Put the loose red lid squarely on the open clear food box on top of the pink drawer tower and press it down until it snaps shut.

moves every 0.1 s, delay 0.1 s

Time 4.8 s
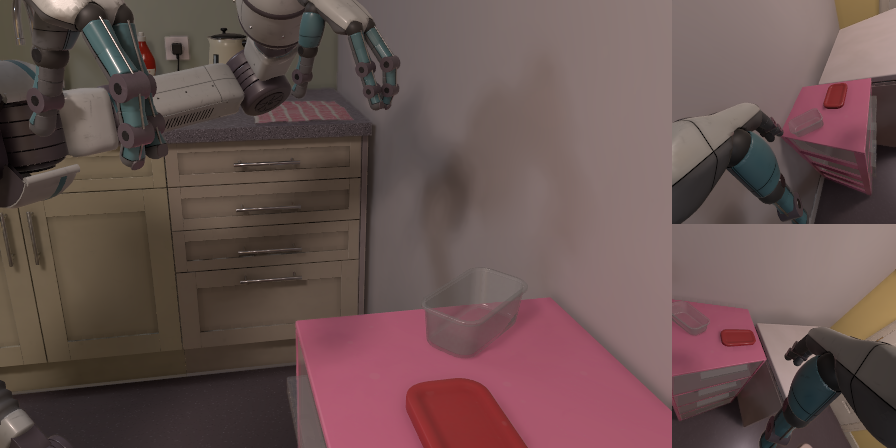C521 R446531386501600500583499444119t521486652i530630654m506630655e348513322 L501541487500600499417500555119t522514652i530370654m506370654e457554593

hold
L501502497
L503504492500498500500
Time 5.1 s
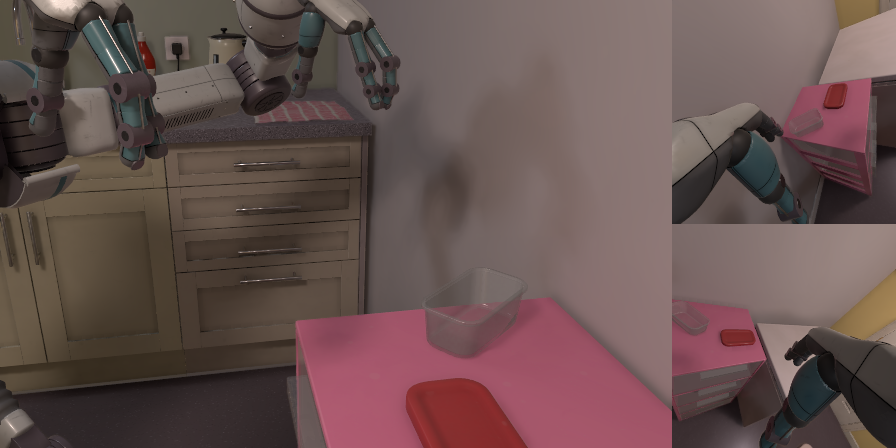C521 R446531386501600500583499444119t521486652i530630654m506630655e348513322 L501541487500600499417500555119t522514652i530370654m506370654e457554593

L506507482500496500500
L509511472500494500500
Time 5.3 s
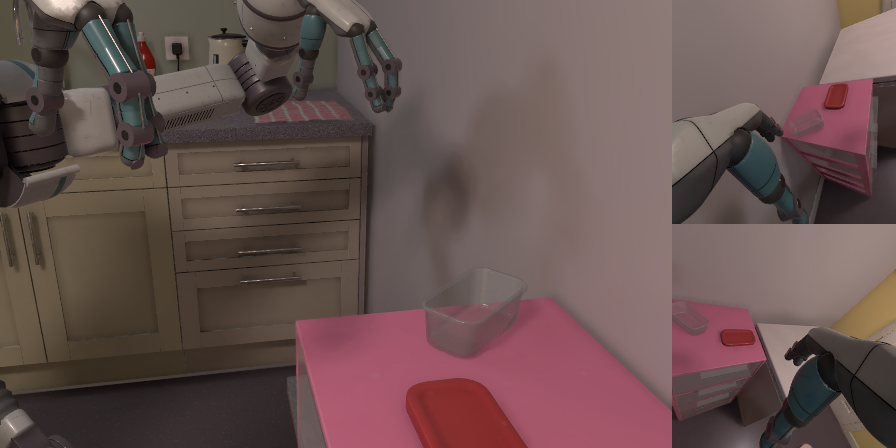C521 R446531386501600500583499444119t521486652i530630654m506630655e348513322 L501542486500600499416500554119t522514652i530370654m506370654e458554592

L512515462500493500500
L514518454500491500500
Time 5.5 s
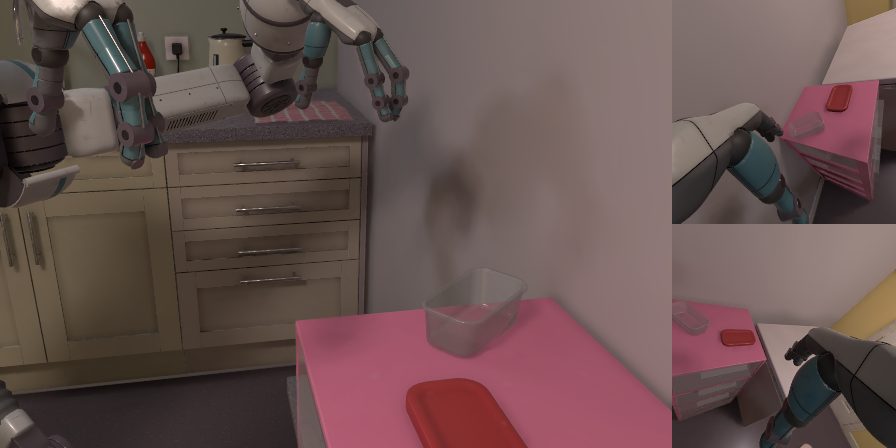C521 R446531386501600500583499444119t521486652i530630654m506630655e348513322 L504545478499600499413500549119t522514652i530370654m506370654e461554588

L516522448500490499500e528499457
L517524444500489499500e528499452
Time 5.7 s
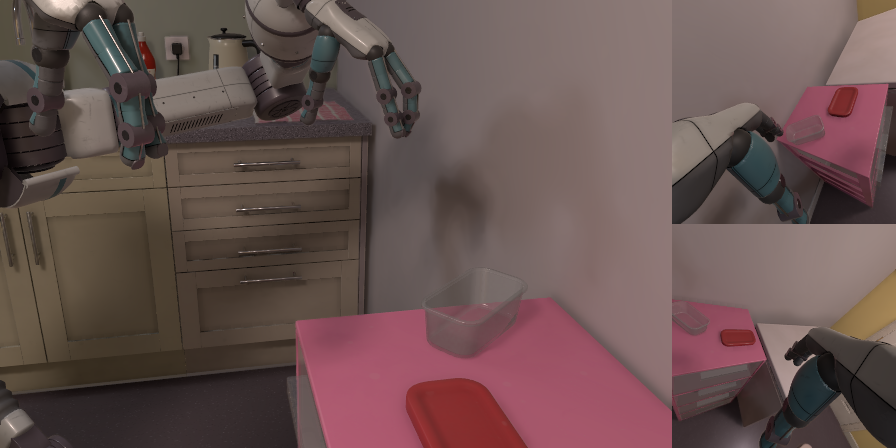C521 R446531386501600500583499445119t521486652i530630654m506630655e348513322 L507549468499600499410499543119t522514652i530370654m506370654e467554580

L518524443500488499500e527501449
L518525442500488499500e525502447
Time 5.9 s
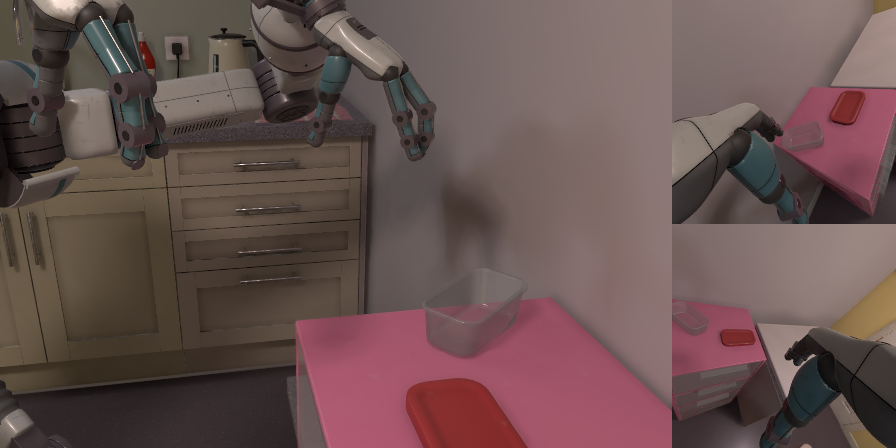C521 R446531386501600500583499444119t521486652i530630654m506630655e348513322 L511554456499600500407499536119t522514652i530370654m506370654e473554571

L518525442500488499500e522501446
L518526442500488499500
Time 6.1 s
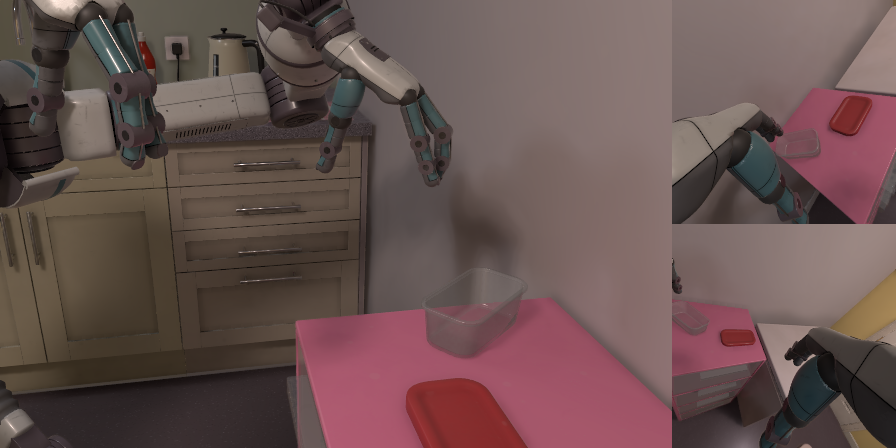C521 R446531386501600500583499444119t521486652i530630654m506630655e348513322 L514559444499600500404499527119t522514652i530370654m506370654e479554559

L518526443500488499500
L519527443500489499500
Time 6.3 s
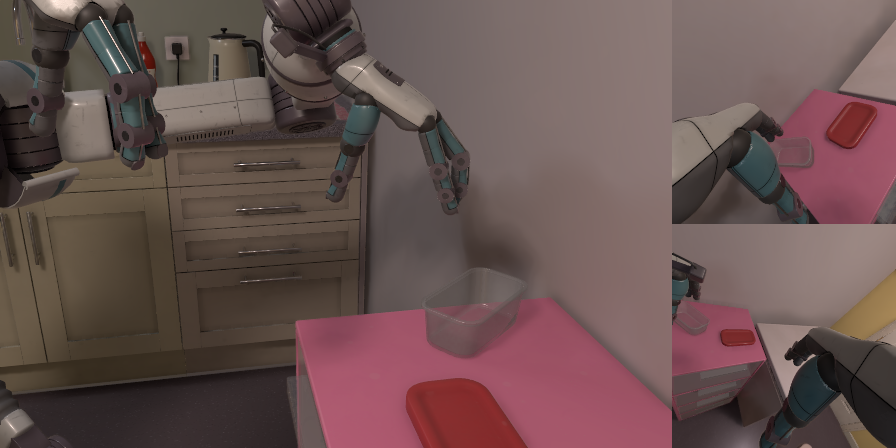C521 R446531386501600500583499444119t521486652i530630654m506630655e348513322 L518565432499600500402499518119t522514652i530370654m506370654e483555547

L519528444500489499500e510505443
L518529444499488499500e507506442
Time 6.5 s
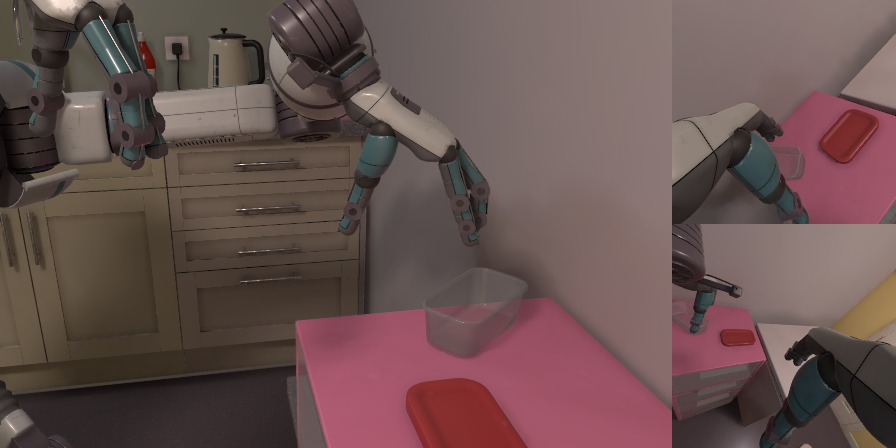C521 R446531386501600500583499444119t521486652i530630654m506630655e348513322 L522571420499600500401499510119t522514652i530370654m506370654e487556535

L517529446499488499500e504506444
L516531448500489498500e501508445
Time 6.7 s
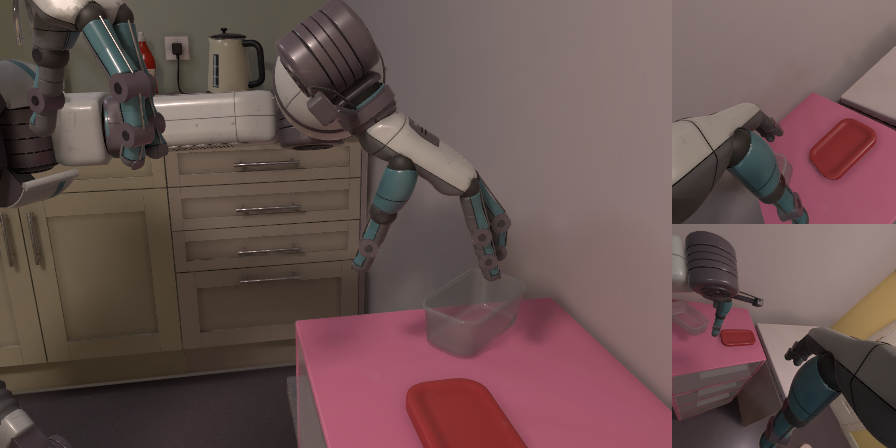C521 R446531386501600500583499444119t521486652i530630654m506630655e348513322 L526577408499600500400499501119t522514652i530370654m506370654e488557522

L515529454500490498500e499508450
L513529459500491499500e497509454
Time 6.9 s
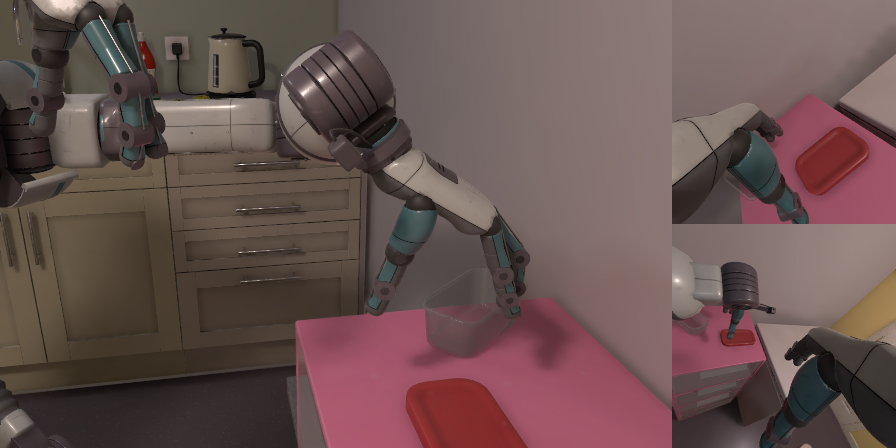C521 R446531386501600500583499444119t521486652i530630654m506630655e348513322 L529583398499600501400499494119t522514652i530370654m506370654e489559510

L511527468499492499500e496510464
L508525476499493499500e496509473
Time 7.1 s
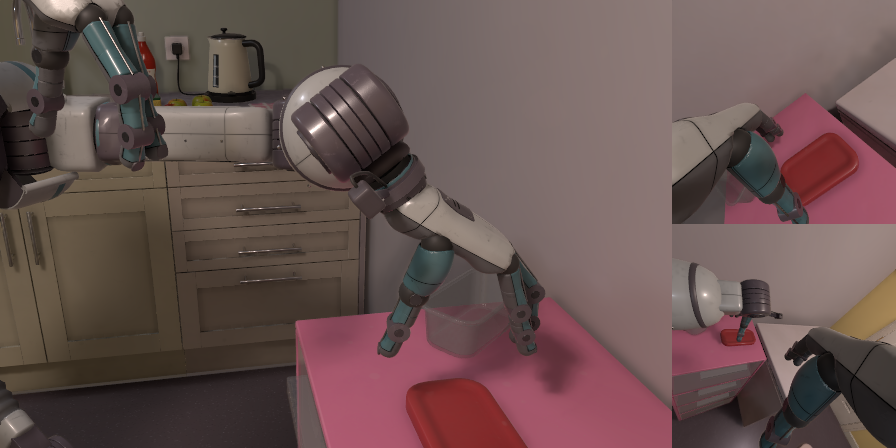C521 R446531386501600500583499445119t521486652i530630654m506630655e348513322 L532589389499600501401499487119t522514652i530370654m506370654e488561500

L505521486499495499500
L503515493500497499500
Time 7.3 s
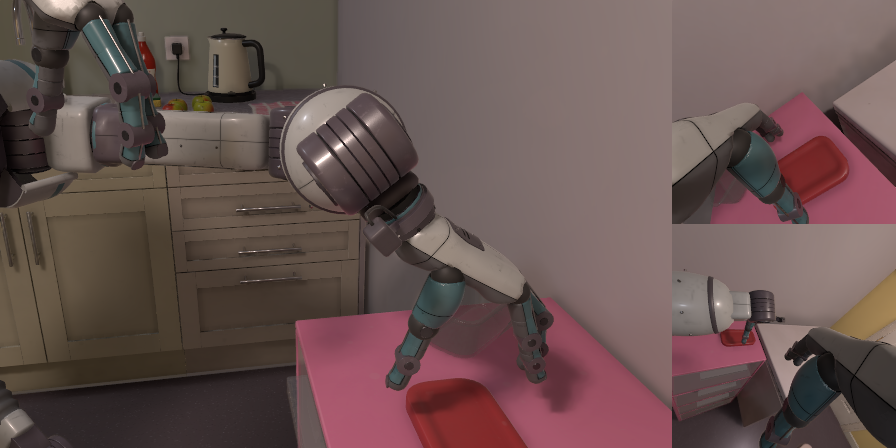C521 R446531386501600500583499444119t521486652i530630654m506630655e348513322 L533593386499600500401499483119t522514652i530370654m506370654e487562494

L502508498
hold
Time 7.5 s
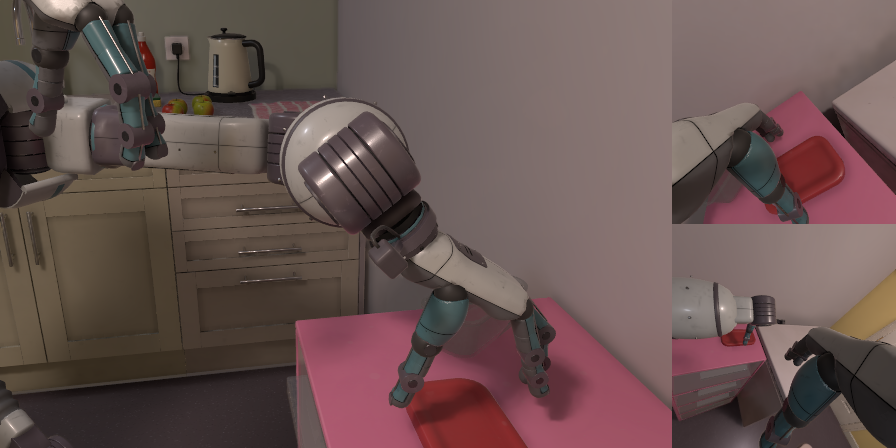C521 R446531386501600500583499444119t521486652i530630654m506630655e348513322 L534597384500600501402500480119t522514652i530370654m506370654e487564492

hold
hold
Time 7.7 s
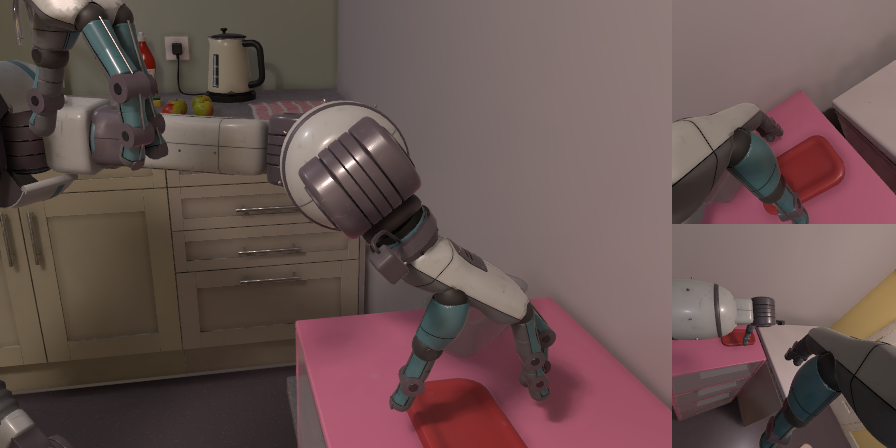C521 R446531386501600500583499444119t521486652i530630654m506630655e348513322 L534598384500600500402500481119t522514652i530370654m506370654e487565491

L500500500
L500501499t500498501i500502501m500502500
L499505499t500496501i500505501m500505500
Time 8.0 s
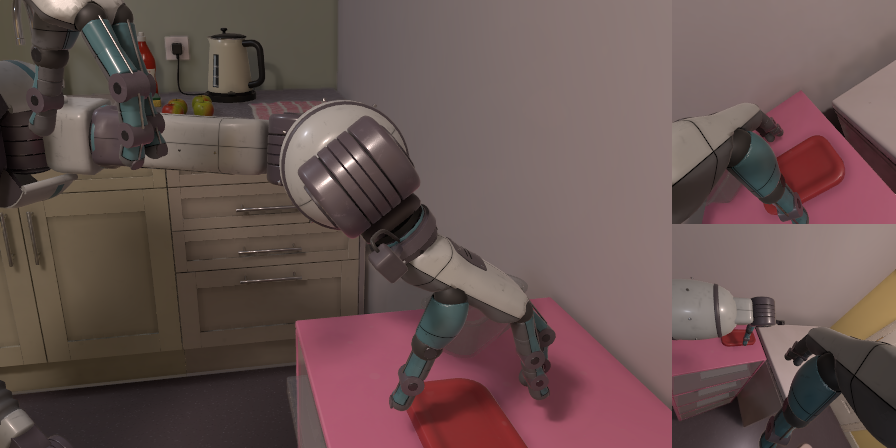C521 R446531386501600500583499444119t521486652i530630654m506630655e348513322 L534598384500600500402500481119t522514652i530370654m506370654e487565492

L498510499t500496501m500505500
L499514499t500495501m500501500
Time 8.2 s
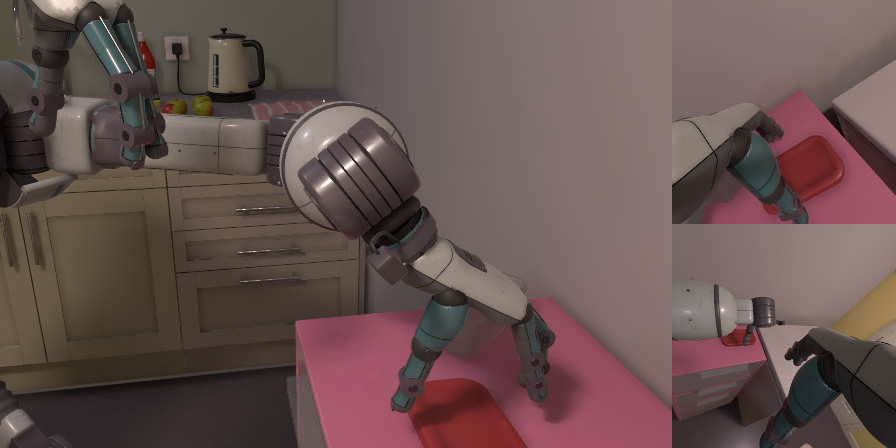C521 R446531386501600500583499445119t521486652i530630654m506630655e348513322 L534598384500600500402500481118t522511653i530373654m506372654e487565491

L500516499t500498500m500502500
L500516499m500501500
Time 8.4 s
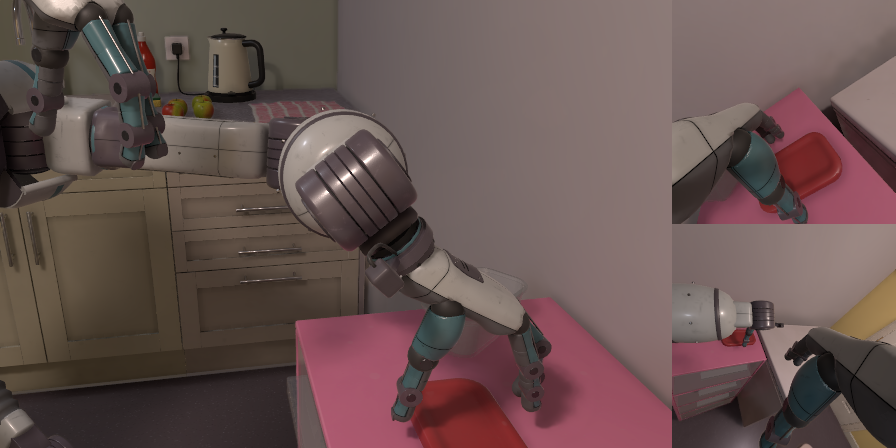C521 R446531386501600500583499445119t521486652i530630654m506630655e348513322 L533601383500600500402500481113t522509653i530375655m506374654e487567491

L500514500
L500510500
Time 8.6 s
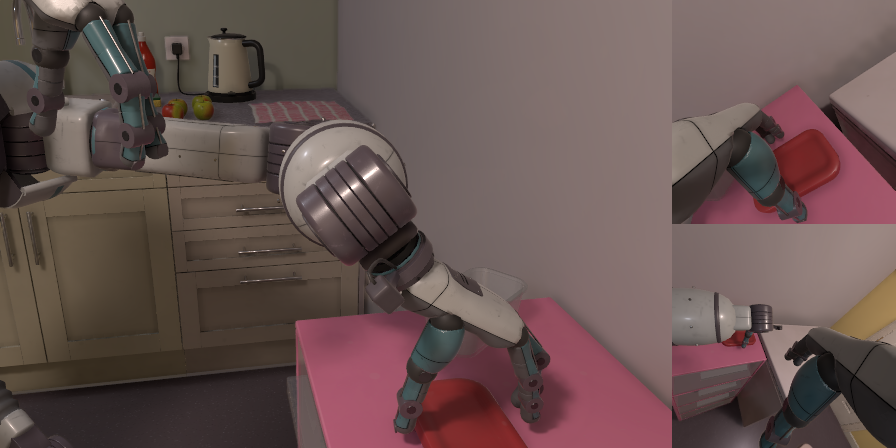C521 R446531386501600500583499444119t521486652i530630654m506630655e348513322 L533605383500600500402500480112t522508653i530375655m506375654e487569491

L500506500
hold
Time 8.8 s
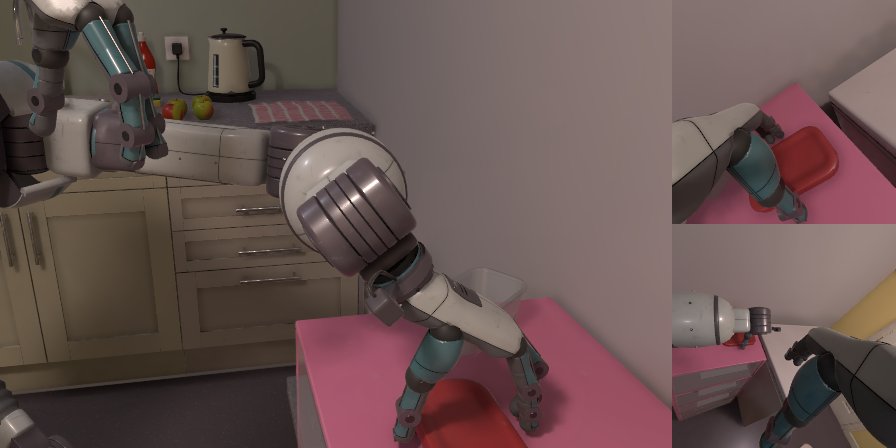C521 R446531386501600500583499444119t521486652i530630654m506630655e348513322 L533607383500600500402500481112t522508653i530375655m506375654e487570492

hold
Lt500499500
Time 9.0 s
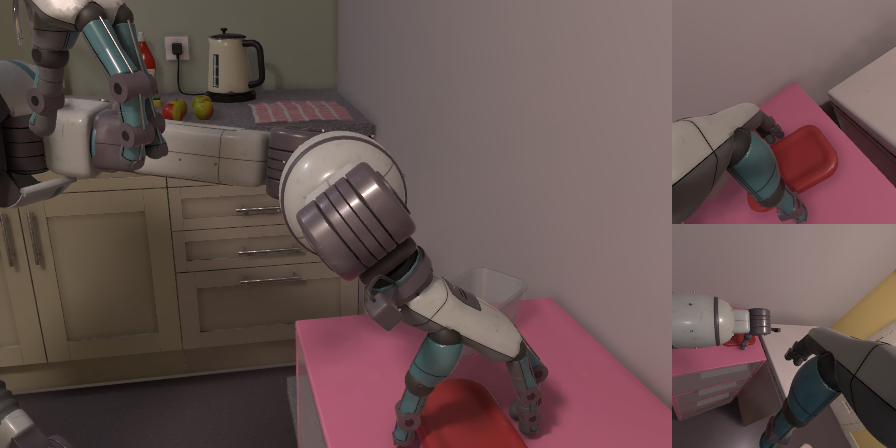C521 R446531386501600500583499444119t521486652i530630654m506630655e348513322 L533608383500600500402500481112t522508653i530375655m506375654e487570492

L500501500t500495500i500504500m500504500
L500502500t499491500i500507500m500507500
Lt499490500i500510500m500510500
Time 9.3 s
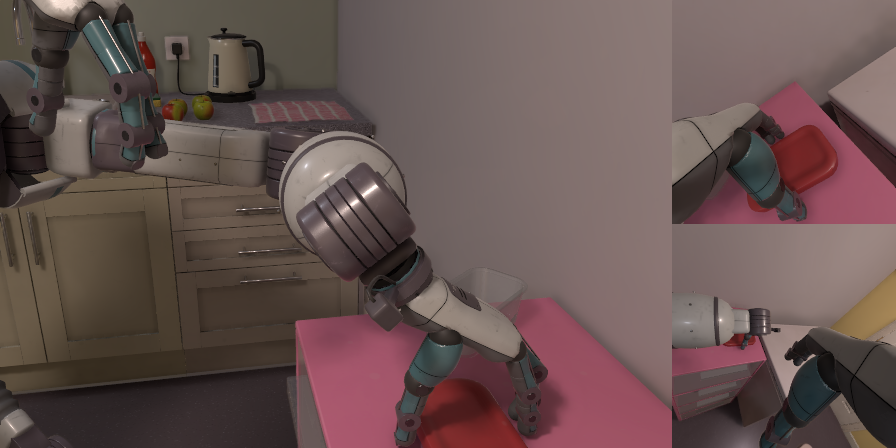C521 R446531386501600500583499444119t521486652i530630654m506630655e348513322 L533608383500600500402500481106t522505653i530378655m506377654e487570492

Lt500489500i500510500m500511500
Lt500494500i500510500m500511500
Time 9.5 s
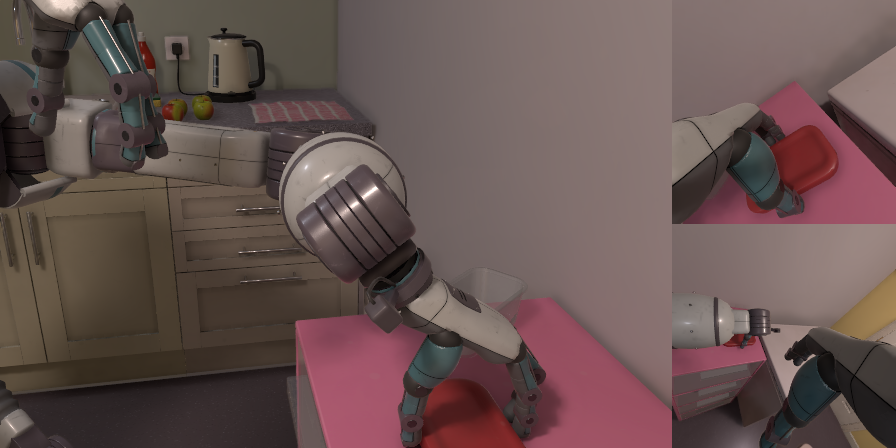C521 R446531386501600500583499444119t521486652i530630654m506630655e348513322 L533608383500600500402500481094t521499653i530384655m506384654e487571492

Lt500492501i500502501m500501500
Lt500478501i500509501m500503500
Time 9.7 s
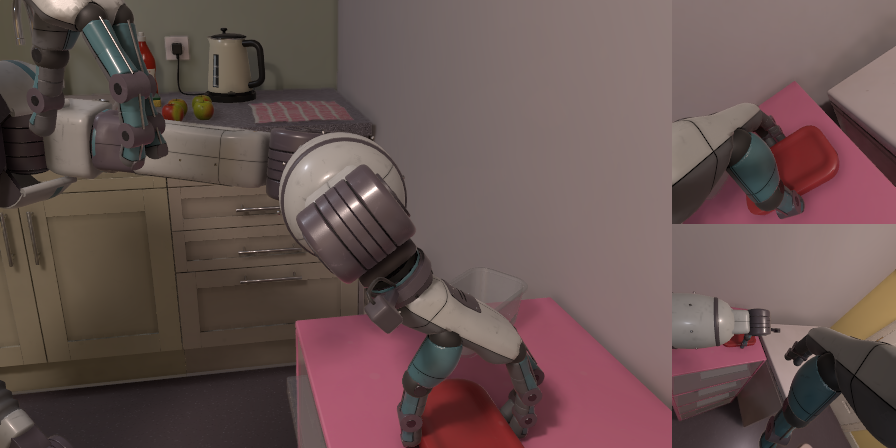C521 R446531386501600500583499444119t521486652i530630654m506630655e348513322 L533608383500600500402500481093t522500653i530387654m506387655e487571492

L500499500t501464499i500517501m500507500
L500492500500501500500t502463497i500523500m500512499e500494502
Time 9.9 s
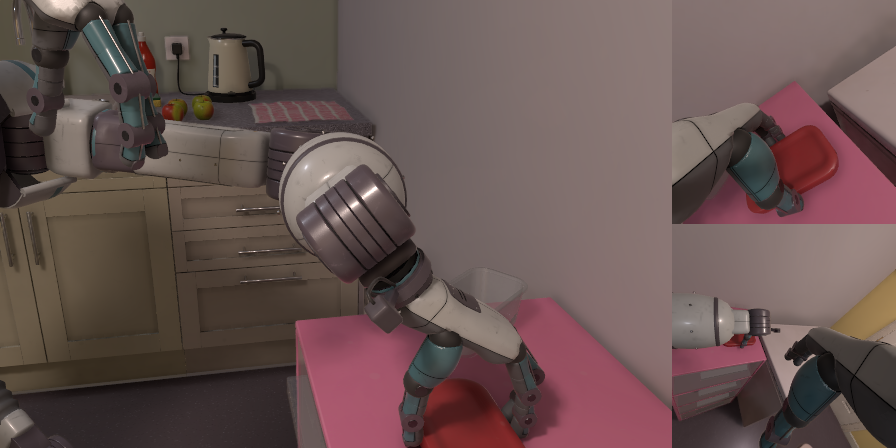C521 R446531386501600500583499444119t521486652i530630654m506630655e348513322 L533608383500600500402500481092t521497653i530385655m506385654e487571492

L500482501500504500500t502465497e501489506
L501468504500509500500e503482511
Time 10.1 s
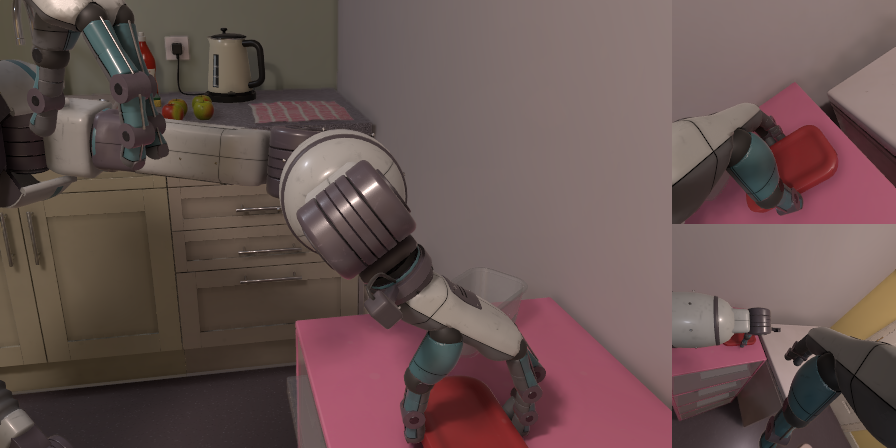C521 R446531386501600500583499445119t521486652i530630654m506630655e348513322 L533606383500600500402500482090t521495653i530385655m506384654e487570492

L501460509500514500500i499523500e504480519
L504457521499518500500
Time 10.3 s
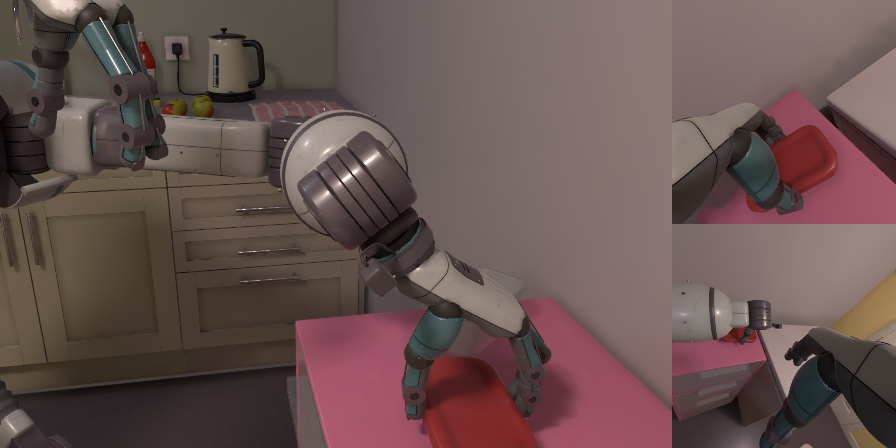C521 R446532386501600500583499445119t521486652i530630654m506630655e348513322 L534599384500600501401500490090t521496653i530385655m506384654e487566494

L508461535499521500500
L511471548500522500500
